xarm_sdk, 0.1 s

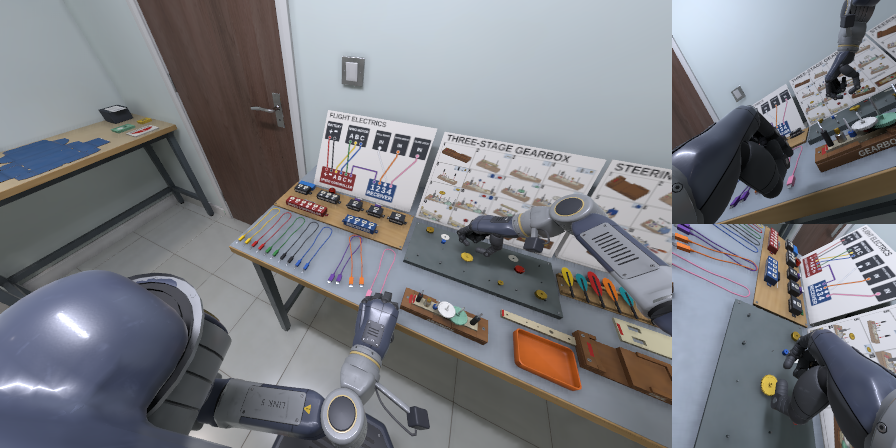R 644 -142 64, 1 4 -100, 37 93 4, 7, tips 18 31 106, 18 63 108, 7 43 74, -10 40 66, -21 39 59. L 373 18 70, 76 -7 -65, -65 -9 -75, 0, tips 21 -44 80, 18 -48 125, 6 -43 74, -10 -40 66, -22 -38 60. Base. Camera 107 34 571, 64 31 -70, 43 -90 0
right.set_servo_cartesian([644.0, -142.4, 64.4, 177.9, -0.2, 158.1])
right.set_gripper_position(64)
right.move_thumb(17.6, 31.1, 106.3)
right.move_index(17.9, 63.2, 108.1)
right.move_middle(6.5, 43.4, 74.1)
right.move_ring(-10.1, 40.1, 65.8)
right.move_little(-21.4, 38.9, 59.2)
left.set_servo_cartesian([373.2, 17.7, 69.6, -130.6, -6.9, -89.7])
left.set_gripper_position(0)
left.move_thumb(20.8, -43.9, 80.3)
left.move_index(17.6, -48.3, 124.6)
left.move_middle(6.2, -43.1, 74.2)
left.move_ring(-9.9, -40.4, 66.2)
left.move_little(-22.3, -38.3, 60.1)
base.move(0.0, 0.0, 0.0)

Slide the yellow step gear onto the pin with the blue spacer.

right.set_servo_cartesian([648.9, -143.9, 50.6, 178.2, 0.0, 158.6])
right.set_gripper_position(61)
right.move_thumb(17.4, 31.0, 106.3)
right.move_index(18.5, 62.9, 107.3)
right.move_middle(6.5, 43.5, 74.3)
right.move_ring(-10.2, 40.1, 65.7)
right.move_little(-21.0, 39.0, 59.4)
left.move_thumb(21.4, -44.4, 80.9)
left.move_index(16.9, -49.2, 125.1)
left.move_middle(6.1, -42.8, 74.8)
left.move_ring(-9.9, -40.6, 66.1)
left.move_little(-22.4, -38.6, 60.6)
